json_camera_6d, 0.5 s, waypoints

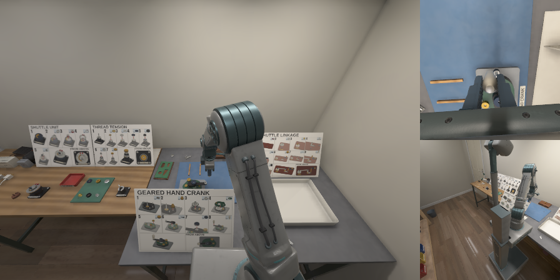R -3 179 789, 0 77 63, 4 63 -77, 21. Base. Camera 788, 0 -78 -62
{"arm": {"position": [-0.003, 0.179, 0.789], "rotation": [0.999, -0.026, 0.027, 0.038, 0.632, -0.774], "gripper": 0.021}, "base": [0.000, 0.000, 0.000]}

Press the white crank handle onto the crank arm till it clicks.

{"arm": {"position": [-0.024, 0.204, 0.792], "rotation": [0.998, -0.036, 0.043, 0.056, 0.626, -0.778], "gripper": 0.000}, "base": [0.000, 0.000, 0.000]}
